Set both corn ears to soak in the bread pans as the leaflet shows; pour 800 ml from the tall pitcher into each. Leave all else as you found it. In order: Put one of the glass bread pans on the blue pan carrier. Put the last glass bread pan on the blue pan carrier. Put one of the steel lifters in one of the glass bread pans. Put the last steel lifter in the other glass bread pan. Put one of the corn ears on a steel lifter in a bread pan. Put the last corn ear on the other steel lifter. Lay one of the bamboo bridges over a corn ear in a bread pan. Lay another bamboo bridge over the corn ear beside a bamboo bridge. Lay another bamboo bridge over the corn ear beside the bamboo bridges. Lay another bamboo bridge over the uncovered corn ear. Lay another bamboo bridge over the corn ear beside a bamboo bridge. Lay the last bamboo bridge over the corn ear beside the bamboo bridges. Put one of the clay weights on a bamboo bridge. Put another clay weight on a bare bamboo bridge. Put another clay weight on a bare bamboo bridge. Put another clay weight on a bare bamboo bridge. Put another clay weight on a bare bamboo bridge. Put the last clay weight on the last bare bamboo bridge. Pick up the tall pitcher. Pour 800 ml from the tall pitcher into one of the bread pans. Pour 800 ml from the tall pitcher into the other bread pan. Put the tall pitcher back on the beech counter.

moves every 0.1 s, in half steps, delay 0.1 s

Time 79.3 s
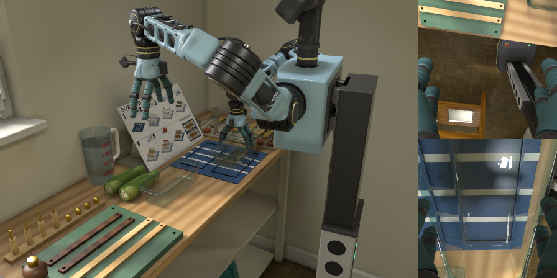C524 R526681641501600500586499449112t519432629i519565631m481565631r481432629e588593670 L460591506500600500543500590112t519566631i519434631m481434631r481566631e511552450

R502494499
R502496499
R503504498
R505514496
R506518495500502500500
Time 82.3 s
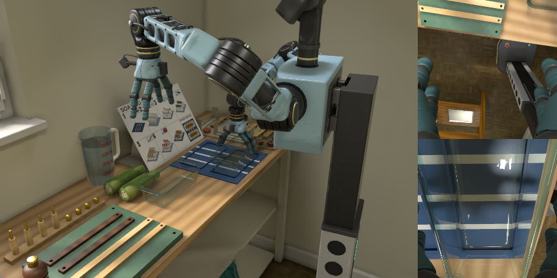C524 R526688640500600500586500448112t519423624i519576625m481576625r481420622e586595670 L460591505500600500543500590112t519566631i519434631m481434631r481566631e511552450

R502486499
R502464499i500499500m500500501
R487450487
R464450467
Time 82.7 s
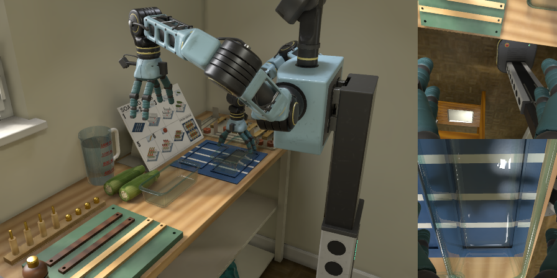C524 R526686640500600500586500448112t519423625i519576625m481577625r481424625e587594670 L460591505500600500543500590112t519566631i519434631m481434631r481566631e511552450

R437462445i500501500m500500499r500499500
R414476425
R401486415
R396492409e372502453
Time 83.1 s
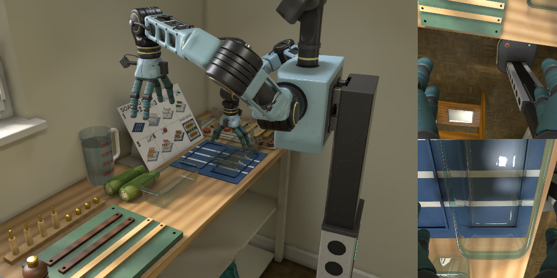C524 R517679633500600500586500448112t519424625i519577625m481576625r481423625e577592669 L460591505500600500543500590112t519566631i519434631m481434631r481566631e511552450

R395494407t500499500e376502442
R396494406i500500499
R397494408
R396494409
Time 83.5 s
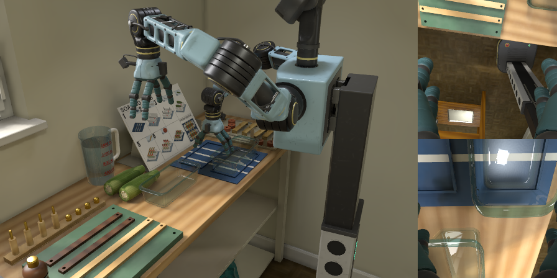C524 R499678618501600501586499448112t519423625i519577625m481577624r481423625e556593660 L460591505500600500543500590112t519566631i519434631m481434631r481566631e511552450

R394494410t500500499i500501499m500501500r500499499
R393494409
R396494409
R396494409
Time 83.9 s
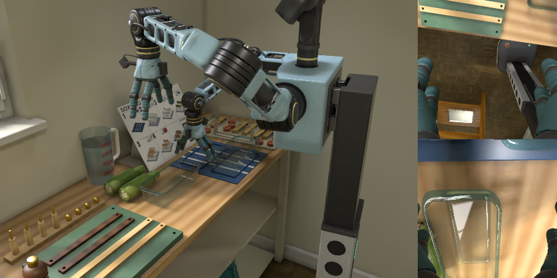C524 R481677603501600500586499448112t519423624i519577624m481577624r481422624e539596645 L460591505500600500543500590112t519566631i519434631m481434631r481566631e511552450

R406494419t500499500
R421494432
R446496453
R470498475
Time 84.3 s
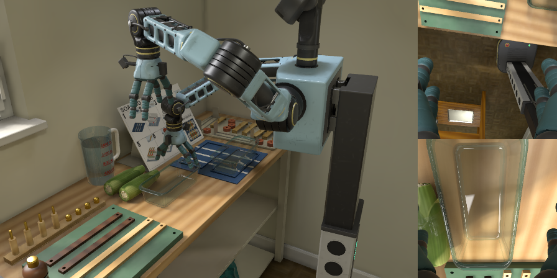C524 R465676588502600500586499448112t519422624i519578624m481578624r481422624e528600625 L460591505500600500543500590112t519566631i519434631m481434631r481566631e511552450

hold
hold
hold
hold
